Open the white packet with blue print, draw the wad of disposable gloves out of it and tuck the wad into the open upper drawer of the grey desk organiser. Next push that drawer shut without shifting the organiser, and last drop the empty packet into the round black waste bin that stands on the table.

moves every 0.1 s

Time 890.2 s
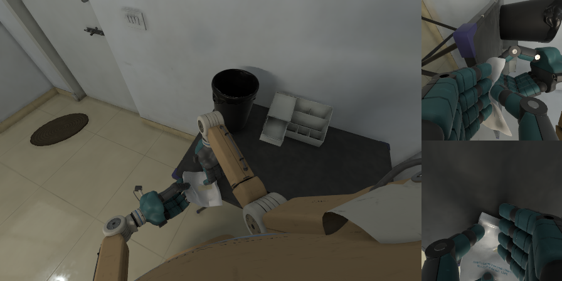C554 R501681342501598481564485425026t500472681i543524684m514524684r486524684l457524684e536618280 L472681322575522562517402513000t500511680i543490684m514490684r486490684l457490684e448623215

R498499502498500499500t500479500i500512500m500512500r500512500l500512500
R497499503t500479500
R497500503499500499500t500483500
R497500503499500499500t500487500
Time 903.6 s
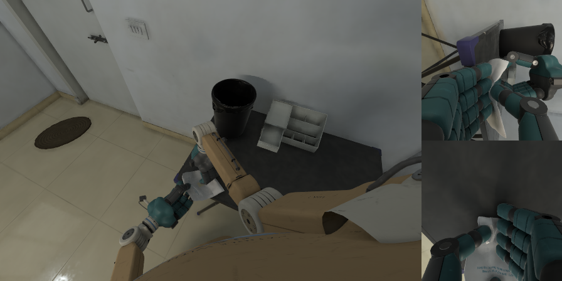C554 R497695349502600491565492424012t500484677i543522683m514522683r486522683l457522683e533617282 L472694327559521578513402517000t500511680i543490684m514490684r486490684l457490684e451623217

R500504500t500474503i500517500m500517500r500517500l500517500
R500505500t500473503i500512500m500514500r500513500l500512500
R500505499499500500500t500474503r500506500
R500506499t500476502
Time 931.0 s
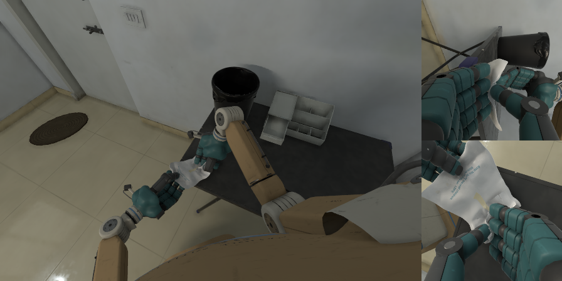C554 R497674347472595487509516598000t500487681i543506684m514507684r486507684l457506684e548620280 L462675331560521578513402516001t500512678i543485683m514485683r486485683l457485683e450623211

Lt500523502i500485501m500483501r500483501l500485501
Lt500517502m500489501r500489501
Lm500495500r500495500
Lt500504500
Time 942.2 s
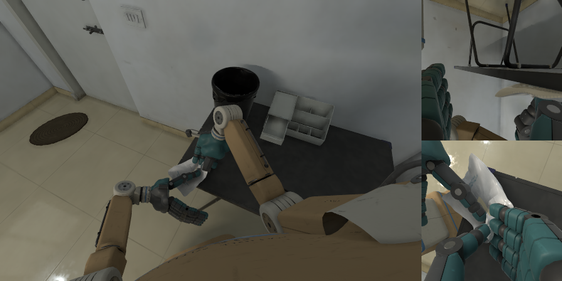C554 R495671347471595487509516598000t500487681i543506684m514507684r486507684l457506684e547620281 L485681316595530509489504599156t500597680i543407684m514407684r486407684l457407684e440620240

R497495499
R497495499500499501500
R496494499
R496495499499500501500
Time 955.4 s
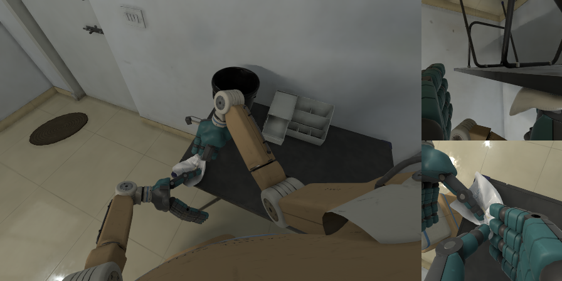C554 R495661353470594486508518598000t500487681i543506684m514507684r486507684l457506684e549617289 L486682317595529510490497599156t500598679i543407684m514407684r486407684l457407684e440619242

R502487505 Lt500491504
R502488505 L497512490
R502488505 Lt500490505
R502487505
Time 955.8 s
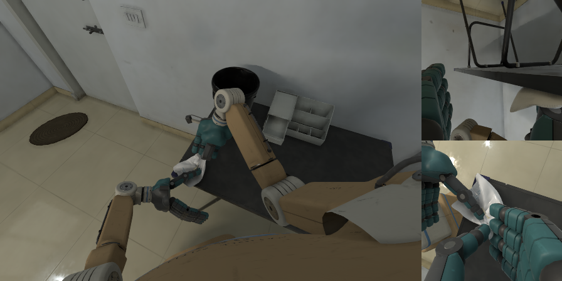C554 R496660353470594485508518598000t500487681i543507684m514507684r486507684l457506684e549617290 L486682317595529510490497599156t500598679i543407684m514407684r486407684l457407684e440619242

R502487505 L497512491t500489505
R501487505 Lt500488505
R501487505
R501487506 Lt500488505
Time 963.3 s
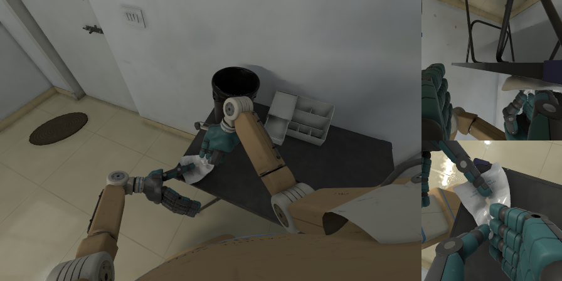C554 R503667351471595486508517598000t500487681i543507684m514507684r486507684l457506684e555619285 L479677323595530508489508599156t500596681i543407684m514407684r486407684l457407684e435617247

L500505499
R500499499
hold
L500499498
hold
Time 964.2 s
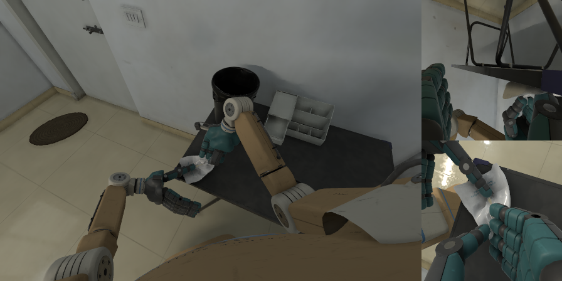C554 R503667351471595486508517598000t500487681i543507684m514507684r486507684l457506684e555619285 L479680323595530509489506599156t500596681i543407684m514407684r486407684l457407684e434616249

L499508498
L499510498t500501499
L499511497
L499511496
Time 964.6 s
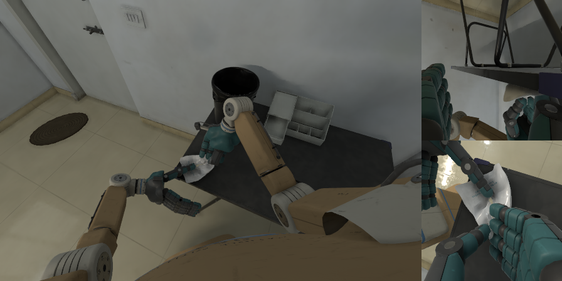C554 R503667352471595486508517598000t500487681i543507684m514507684r486507684l457506684e555619286 L479681324595529510489502599156t500596681i543407684m514407684r486407684l457407684e433615252

L499510496
Lt500501499
hold
hold
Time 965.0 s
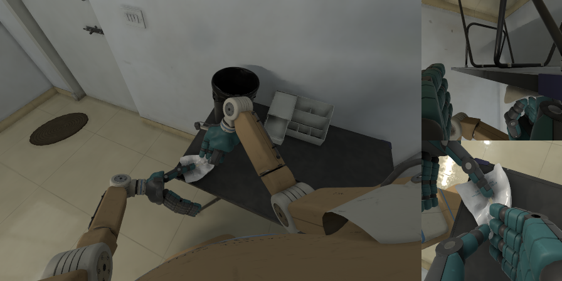C554 R503667352471595486508517598000t500487681i543507684m514507684r486507684l457506684e555618286 L479682324595529511489500599156t500596680i543407684m514407684r486407684l457407684e433615252

R501497499 L499509496
R502495499 L499511496
R502494500 L499512496t500501500
R502494500 L498513495
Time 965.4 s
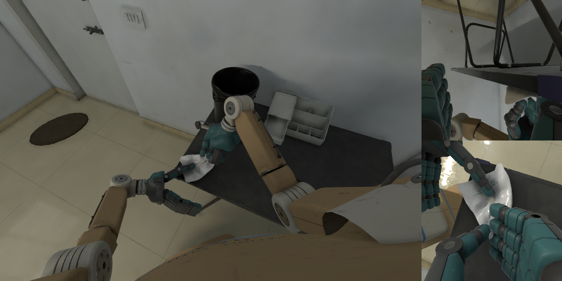C554 R504665352470595486508517598000t500487681i543507684m514507684r486507684l457506684e556618287 L479682325595529511489498599156t500597679i543407684m514407684r486407684l457407684e433615253

R503493500 L498514495
R503493500
R503494500 L498514494t500499501
R503494500
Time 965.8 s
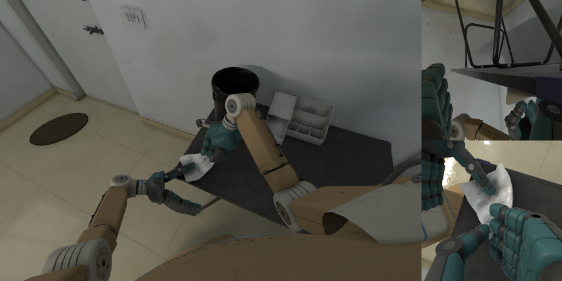C554 R505663352470595486508517598000t500487681i543507684m514507684r486507684l457506684e557618288 L479683325595529511489495599156t500599679i543407684m514407684r486407684l457407684e432614254

R503493500
R504493501 L498514494t500497502
R504493501
R503493500
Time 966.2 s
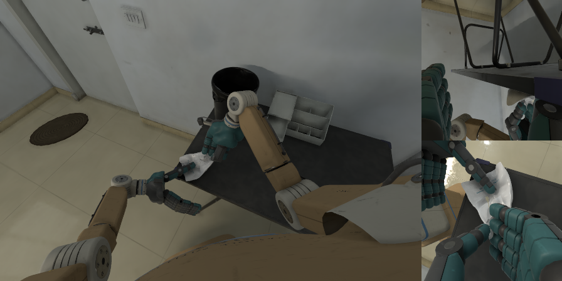C554 R506661353470595487508517598000t500487681i543507684m514507684r486507684l457506684e558618289 L479683326595529512490494599156t500598680i543407684m514407684r486407684l457407684e432614255

R503493500 Lt500496502
R503493500
R503493500 Lt500495502
R504493500 L499513492
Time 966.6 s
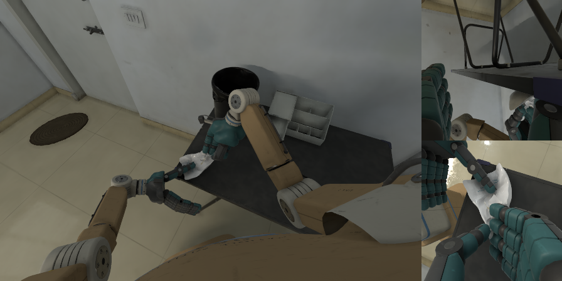C554 R507659353470595486508517598000t500487681i543507684m514507684r486507684l457506684e559618289 L479683326595529512489494599156t500597680i543407684m514407684r486407684l457407684e432614255

R504493500
R505493500
R505492500
R505492500 Lt500495502
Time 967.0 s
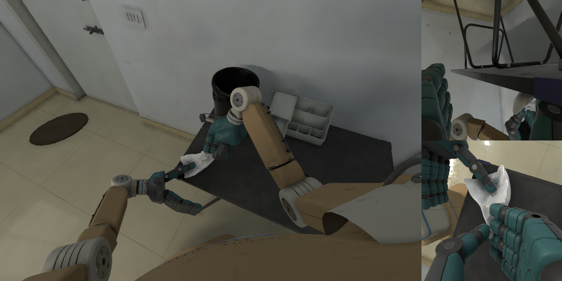C554 R508657353470594486508517598000t500487681i543507684m514507684r486507684l457506684e561617290 L479683326595528512490494599156t500598680i543407684m514407684r486407684l457407684e432614254

R505492500
R506491500 L497514492t500494502
R506491500
R505493500 L497514491
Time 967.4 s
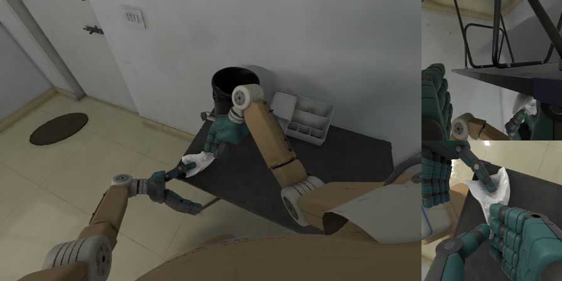C554 R509655353470594487508517598000t500487681i543507684m514507684r486507684l457506684e562617290 L480683326595528511490494599156t500597680i543407684m514407684r486407684l457407684e432613256

hold
Lt500495503
hold
hold
R501500500 L496510491t500494503
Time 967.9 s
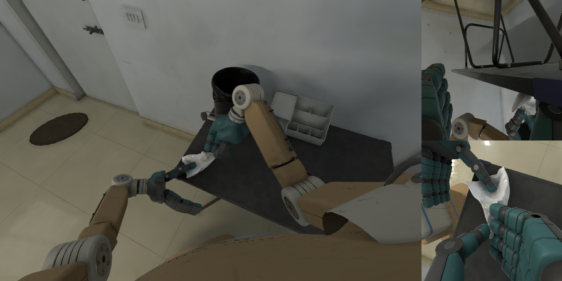C554 R509655353470594486508517598000t500487681i543507684m514507684r486507684l457506684e562617290 L480683326595528511490494599156t500597680i543407684m514407684r486407684l457407684e432613255

R500506500 L496505491
R499509500 L497500491
R497510499 L497497492
R495510500501498500500 L497495493t500494503
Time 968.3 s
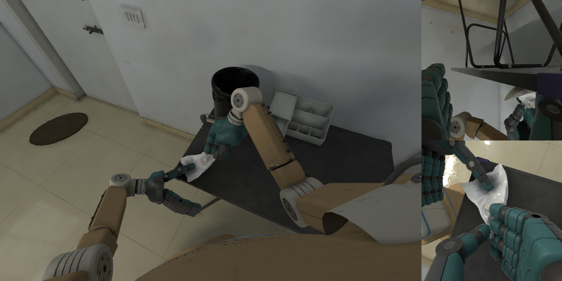C554 R508659352470594486508517598000t500487681i543507684m514507684r486507684l457506684e561617289 L479681324595530510489501599156t500596681i543407684m514407684r486407684l457407684e433616250

R494510501501496500500 L497494492
R491509504500493500500 L496495490
R490509506500490499500 L494497488
R490509507501487499500 L493498487t500499500
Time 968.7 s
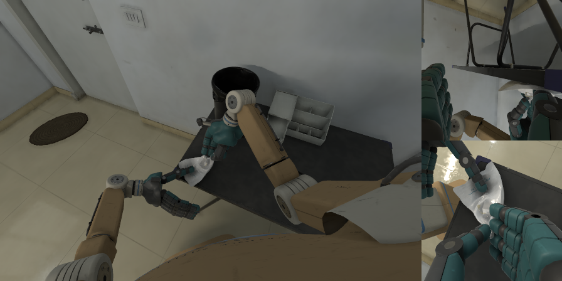C554 R505664354472595483498517598000t500487681i543507684m514507684r486507684l457506684e557616291 L477679321595531509488506599156t500592683i543407684m514407684r486407684l457407684e434617245

R489509508501486500500 L492499487t500501500
R489510508501487500500 L492500487t500502499
R489510508501487500500 L493500487t500503499
R489509508501487500500 L493500486t500502499
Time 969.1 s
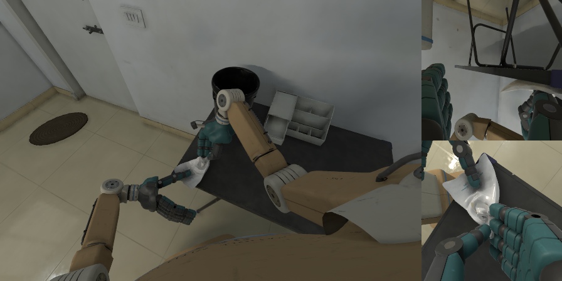C554 R501669358476594478478517596000t500487681i543507684m514507684r486507684l457506684e550613297 L474679316595531509488507599156t500594682i543407684m514407684r486407684l457407684e433619240

R490508509501487500500 L493499487t500500499i500502500m500502500r500502500l500502500
R493505505501492500500 L494493490502499501500t500494499i500508500m500508500r500508500l500508500
L496487493505499503500t500491500i500509500m500509500r500509500l500509500
L499485495506499504500t500495501i500501500m500501500r500501500l500501500
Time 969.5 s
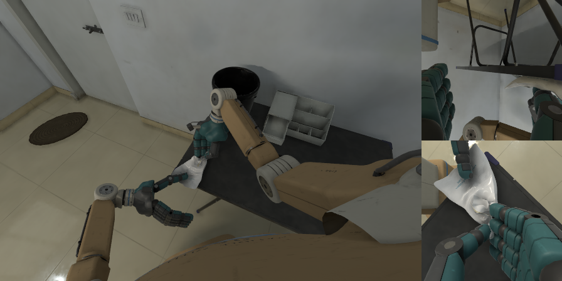C554 R498672360479594475466517592000t500487681i543507684m514507684r486507684l457506684e547611301 L472677312594533511487503599151t500590682i543413684m514413684r486413684l457413684e435621233

L500486497507499504500t500502498i500499499m500499499r500499499l500499499
L500490498507499504500t500498498i500504499m500504499r500504499l500504499
L499492499507499504500t500492499i500511500m500511500r500511500l500511500
L498495499508499505500t500490499i500512500m500512500r500512500l500512500
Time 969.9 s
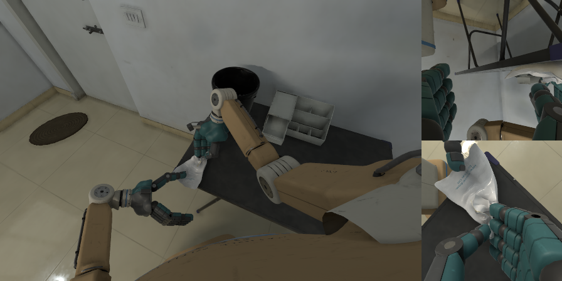C554 R498672361479595475466517593000t500487681i543507684m514507684r486507684l457506684e546611301 L472673311591538516486492599143t500587681i543418684m514418684r486418684l457418684e438622226

L498495499510498505500t500489500i500511500m500511500r500511500l500511500
L498497498511498506500t500489500i500511500m500511500r500511500l500511500
L497498498512498507500t500489500i500511500m500511500r500511500l500511500
L496499499514497508500t500489500i500511500m500511500r500511500l500511500
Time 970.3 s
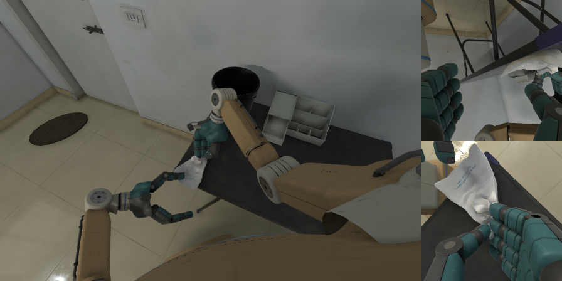C554 R498672361479595475466517593000t500487681i543507684m514507684r486507684l457506684e547611301 L470672312587543525485475596117t500575681i543431684m514431684r486431684l457431684e441623220

L495501499515497509500t500489500i500511500m500511500r500511500l500511500
L495502498515497509500t500489500i500511500m500511500r500511500l500511500
L495503498514497509500t500489500i500511500m500511500r500511500l500511500
L496503499513498508500t500489500i500511500m500511500r500511500l500511500
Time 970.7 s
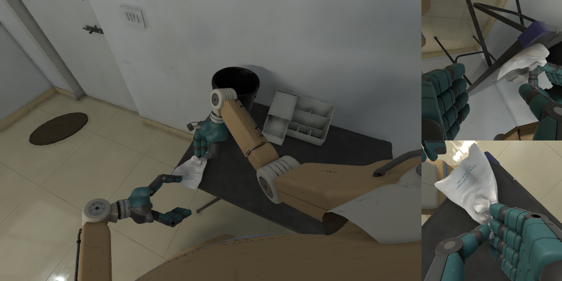C554 R498672361479595475466517593000t500487681i543507684m514507684r486507684l457506684e546611301 L468673312579548538487452587093t500563681i543444684m514444684r486444684l457444684e446623211

L497502499512498507500t500489500i500505500m500505500r500505500l500505500
L497502499511498506500t500489500i500505500m500505500r500505500l500505500
L496502498511498506500t500497500i500502500m500502500r500502500l500502500
L496502499511497507500t500488498i500507499m500507499r500507499l500507499
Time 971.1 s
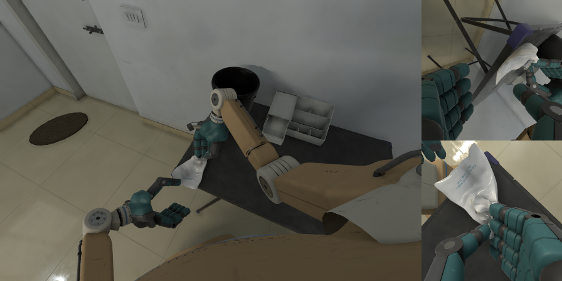C554 R498672361479595475466517593000t500487681i543507684m514507684r486507684l457506684e546611301 L466675312573548548491436577076t500553681i543451684m514451684r486451684l457451684e450623206

L496502498511497507500t500497500i500503500m500503500r500503500l500503500
L497502499511498507500t500493499i500503499m500503499r500503499l500503499
L496503499511498507500t500500501i500499500m500499500r500499500l500499500
L496502499511497507500t500501500
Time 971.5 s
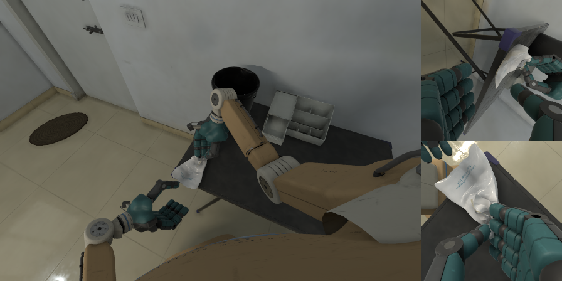C554 R498672361479595475466517593000t500487681i543507684m514507684r486507684l457506684e546611302 L464676312566547559496424565068t500548680i543455683m514455683r486455683l457455683e454622201

L496502498511497506500t500501500
L497502498511498506500t500501500
L496503499511498507500
L496503499511498507500
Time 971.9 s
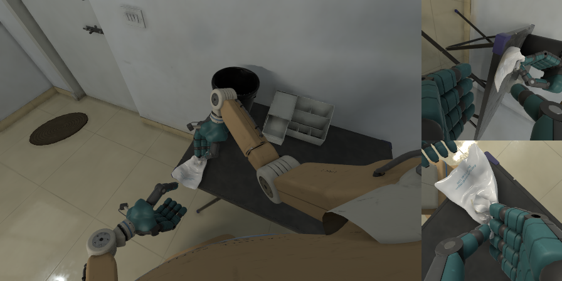C554 R498672361479595475466517593000t500487681i543507684m514507684r486507684l457506684e546611302 L463678312560542568503414551069t500549680i543454683m514454683r486454683l457454683e457621197

L497503499511498507500
L497502499511498507500
L496503498511497507500
L496503498511497506500
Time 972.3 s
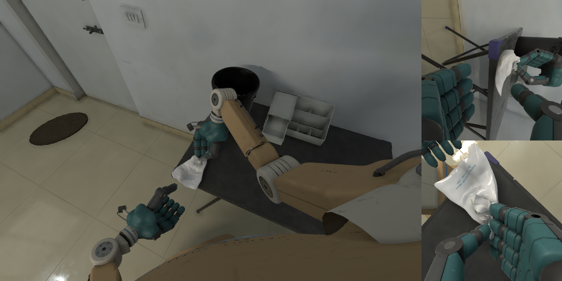C554 R498672361479595475466517593000t500487681i543507684m514507684r486507684l457506684e546611302 L461679312554537575510408538069t500549680i543454683m514454683r486454683l457454683e459620194

L496502499511498506500
L497501499507499504500
L499500499
hold
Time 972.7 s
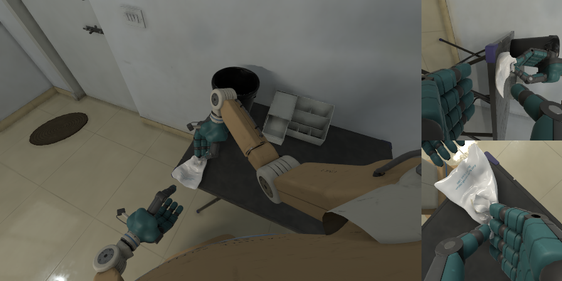C554 R498672361479595475466517593000t500487681i543507684m514507684r486507684l457506684e546611302 L460681312550531581516405526069t500549680i543454683m514454683r486454683l457454683e459620194

hold
L503498504501500500500t500495500i500505500m500505500r500505500l500505500
L507498508503500499500
L508498510503500498500t500495500i500505500m500505500r500505500l500505500
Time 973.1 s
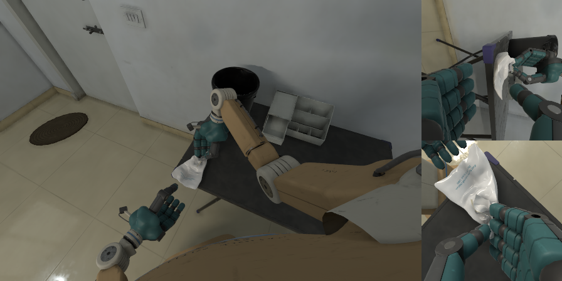C554 R498672361479595475466516593000t500487681i543507684m514507684r486507684l457506684e546611302 L462680315551528582515404524063t500546680i543457683m514457683r486457683l457457683e459620195

L507498510502500498500t500495500i500505500m500505500r500505500l500505500
L507498509502500498500t500495500i500505500m500505500r500505500l500505500
L507498509503500499500t500495500i500505500m500505500r500505500l500505500
L507499509503500499500t500495500i500505500m500505500r500505500l500505500
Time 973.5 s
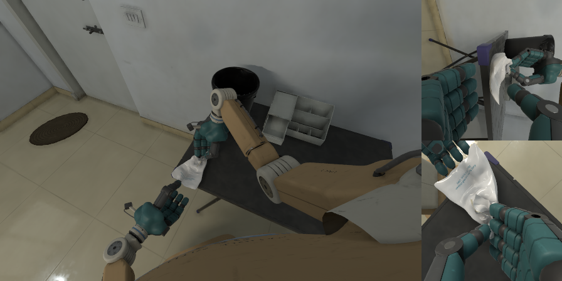C554 R498672361479595475466516593000t500487681i543507684m514507684r486507684l457506684e546611302 L465680319551524583513403520053t500542681i543463683m514463683r486463683l457463683e460621199

L508498509503500498500t500495500i500505500m500505500r500505500l500505500
L508498509502500498500t500495500i500505500m500505500r500505500l500505500
L507498510502500499500t500495500i500505500m500505500r500505500l500505500
L507499509503501499500t500495500i500505500m500505500r500505500l500505500
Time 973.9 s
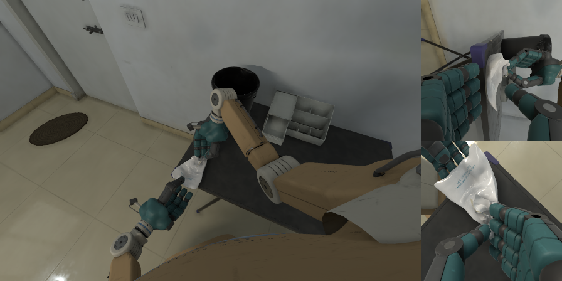C554 R498672361479595475466516593000t500487681i543507684m514507684r486507684l457506684e546611302 L468680324552520583511402517043t500537681i543469683m514469683r486469683l457469683e460621204

L507498508503501499500t500494500i500505500m500505500r500505500l500505500
L504498505501500499500t500494500i500505500m500505500r500505500l500505500
Lt500494500i500505500m500505500r500505500l500505500
Lt500495500i500505500m500505500r500505500l500505500
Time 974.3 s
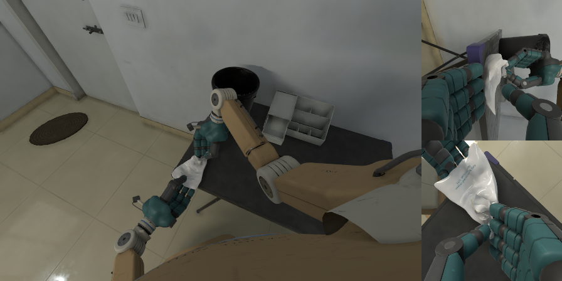C554 R498672361479595475466517593000t500487681i543507684m514507684r486507684l457506684e546611301 L470680326552518583509402515031t500531681i543475683m514475683r486475683l457475683e460622206

Lt500495500i500505500m500505500r500505500l500505500
Lt500495500i500505500m500505500r500505500l500505500
Lt500495500i500505500m500505500r500505500l500505500
Lt500495500i500505500m500505500r500505500l500505500
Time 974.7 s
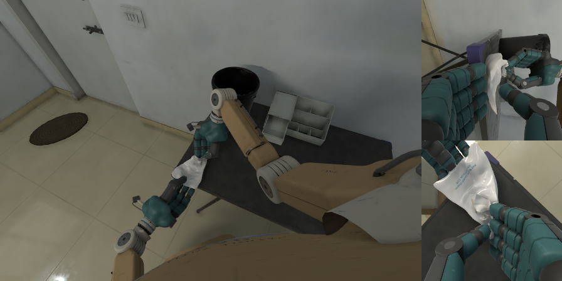C554 R498672361479595475466517593000t500487681i543507684m514507684r486507684l457506684e546611301 L470680326552518583509402515020t500526680i543480683m514480683r486480683l457480683e460622206

Lt500495500i500505500m500505500r500505500l500505500
Lt500495500i500505500m500505500r500505500l500505500
Lt500495500i500505500m500505500r500505500l500505500
Lt500495500i500505500m500505500r500505500l500505500
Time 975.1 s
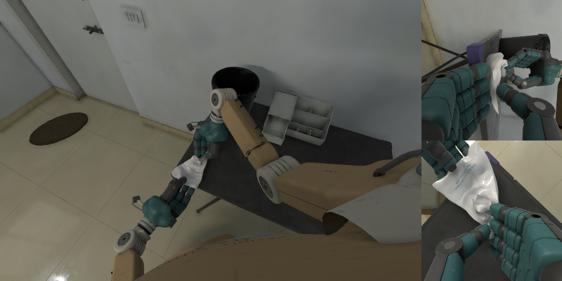C554 R498672361479595475466517593000t500487681i543507684m514507684r486507684l457506684e546611301 L470680326552518583509402515009t500521680i543486683m514486683r486486683l457486683e460622206

Lt500495500i500505500m500505500r500505500l500505500
Lt500495500i500505500m500505500r500505500l500505500
Lt500495500i500505500m500505500r500505500l500505500
Lt500495500i500505500m500505500r500505500l500505500
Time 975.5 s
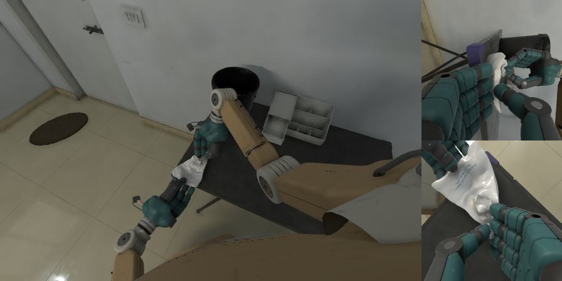C554 R498672361479595475466517593000t500487681i543507684m514507684r486507684l457506684e546611301 L470680326552518583509402515000t500517681i543492684m514492684r486492684l457492684e460622206

Lt500495500i500505500m500505500r500505500l500505500
Lt500494500i500505500m500505500r500505500l500505500
Lt500493498i500503499m500503499r500503499l500503499
Lt500482492i500508497m500508497r500508497l500508497
L499498499t500472485i500512494m500512494r500512494l500512494
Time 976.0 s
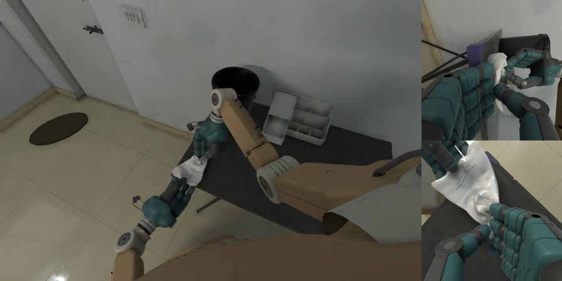C554 R498672361479595475466517593000t500487681i543507684m514507684r486507684l457506684e546611301 L470680326552518583509402515000t500515681i543494684m514494684r486494684l457494684e460622206

R498498499 L498497499t500470484i500513494m500513494r500514494l500513494
R497498500 L497495500i500513494m500513494r500513494l500513494
R503498498501501499500 L497489501500504500500
R511499496502502499500 L499482502500508500500
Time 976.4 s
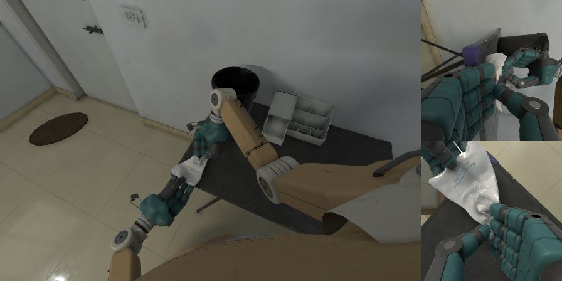C554 R499672361479595476467516593000t500487681i543507684m514507684r486507684l457506684e546611301 L469677326555518581510402515000t500515681i543495684m514495684r486494684l457495684e459622206

R517499493502504499500 L501477504500509501500
R519498492502505498500 L502477505500510501500
R521499492503504498500 L505480507500511501500
R523499493503504498500 L507483510499512500500
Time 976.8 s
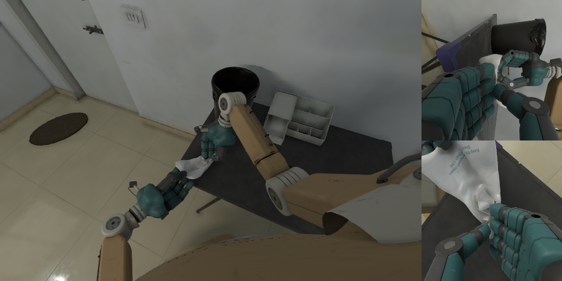C554 R506672358480596481473513595000t500487681i543507684m514507684r486507684l457506684e552615295 L470669329565519573513402514000t500515681i543495684m514495684r486495684l457495684e455623210

R525499495502505498500 L510486513499513500500
R526499496502505498500 L512489514500514500500
R526500496502504498500 L513491514500513500500
R525499495503504498500 L512491514500513501500
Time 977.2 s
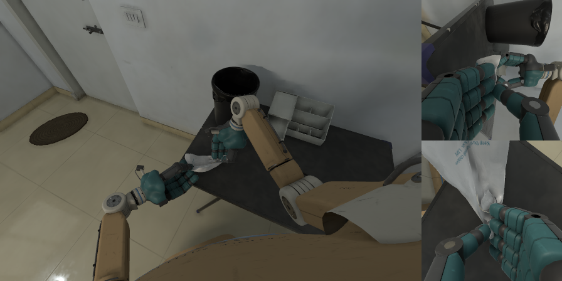C554 R518672356481597486481510598000t500487681i543507684m514507684r486507684l457506684e561617290 L476665335579520557516402512000t500515681i543495684m514495684r486495684l457495684e449623222

R524499494503505498500 L512491514500513501500
R523499492502505498500 L512491514500513501500
R521499492502504497500 L512491514500513500500
R519499493502504497500 L511491514500512500500
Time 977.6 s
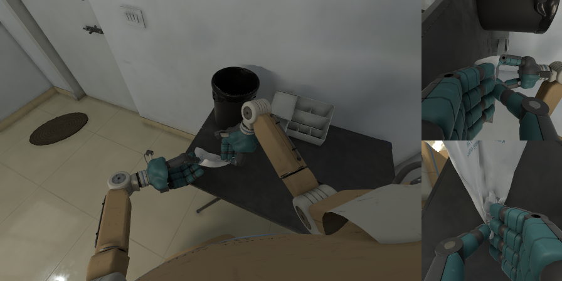C554 R527672354483598492488506599000t500487681i543507684m514507684r486507684l457506684e569618284 L482662342589521541518402509000t500514681i543495684m514495684r486495684l457495684e443620237

R512500495502503498500 L505494508
L500496501501502501500
hold
hold
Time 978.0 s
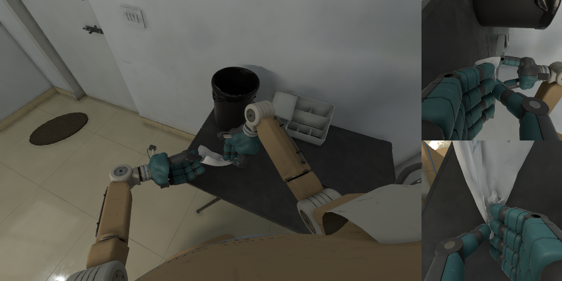C554 R529672353484598493490505599000t500487681i543507684m514507684r486507684l457506684e571618281 L484661343590521537520402508000t500514681i543495684m514495684r486495684l457495684e442619243

R501499499 L498498499500500499500
hold
hold
hold
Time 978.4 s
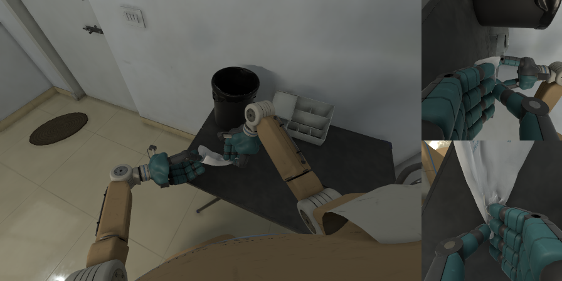C554 R529672353484598493490505599000t500487681i543507684m514507684r486507684l457506684e571618281 L484661343591521537519402508000t500514681i543495684m514495684r486495684l457495684e442619243

hold
hold
R500498499500500500500
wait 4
R500500499t500522488i500494496m500494496r500494496l500494496 L499499499
Rt500497497i500514500m500508499r500508499l500514500
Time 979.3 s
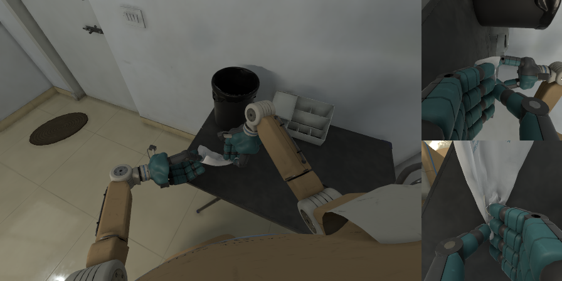C554 R529672353484598493490505599000t500487681i543507684m514507684r486507684l457507684e571618281 L484661343591521537519402508000t500514681i543495684m514495684r486495684l457495684e442619243

R500500498t500473500i500526500m500535501r500535501l500526500 L499498499
Rt500465501i500532501m500530501r500530501l500532501
Rt500466501i500524500m500522500r500522500l500524500
Ri500516499m500517499r500517499l500516499
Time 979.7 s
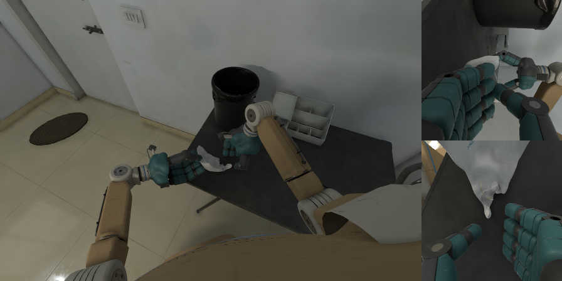C554 R530672353484598493490505599041t500467681i543534684m514534684r486534684l457534684e571618281 L483661343591521537519402508000t500514681i543495684m514495684r486495684l457495684e442619243

Ri500510499m500510499r500510499l500510499
hold
hold
Rt500498500
hold
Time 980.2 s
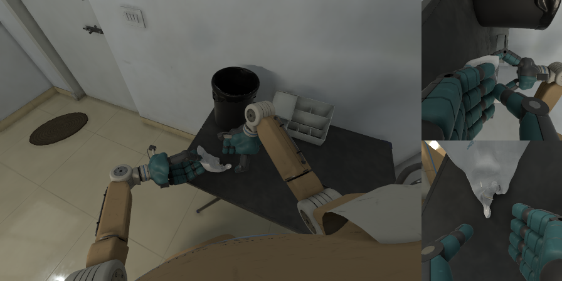C554 R529672353484598493490505599069t500451680i543546683m514546683r486546683l457546683e571618281 L483661343591521537519402508000t500514681i543495684m514495684r486495684l457495684e442619243

R499498499
R498498499 L501499499
hold
R501496499
R505492500 L500498499
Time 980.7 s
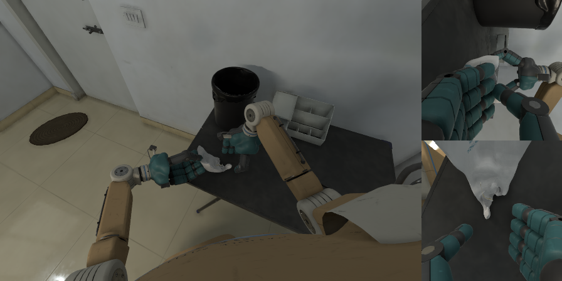C554 R529672353484598493490505599069t500451680i543546683m514546683r486546683l457546683e571618281 L484661343591521537519402508000t500514681i543495684m514495684r486495684l457495684e442619243

R510487501 L501498499
R513484502
R514483503500498500500 L500492499500501501500
R514482505500495500500 L499481499500502501500
